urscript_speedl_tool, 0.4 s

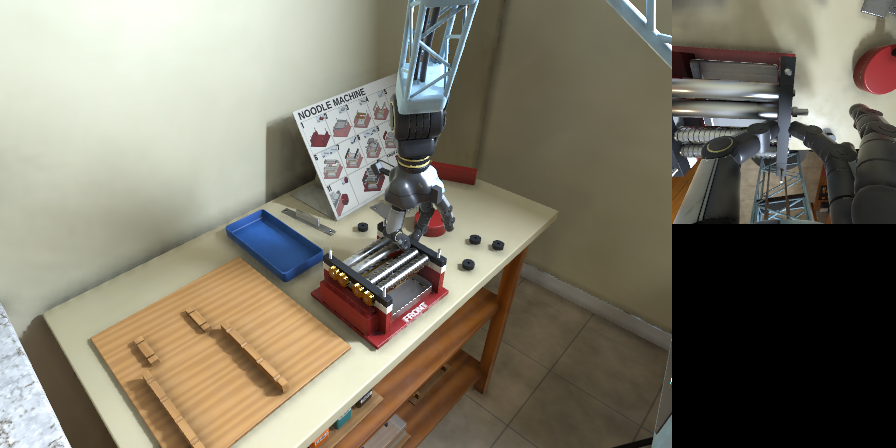R 142 588 757, 4 100 3, 74 -5 67, 10, tips 0 -18 175, 30 94 177, 0 15 177, -30 95 177. Base. Camera 697, -2 59 81, 100 3 0

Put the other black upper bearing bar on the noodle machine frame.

speedl(in_tool([-0.001, 0.000, 0.000, 0.00, 0.00, 0.00]), a=5)
rq_move(237)
set_thumb([0.000, -0.031, 0.010])
set_index([0.000, 0.000, 0.000])
set_middle([0.000, 0.049, 0.020])
set_ring([0.000, 0.000, 0.000])
set_base([0.000, 0.000, 0.000])
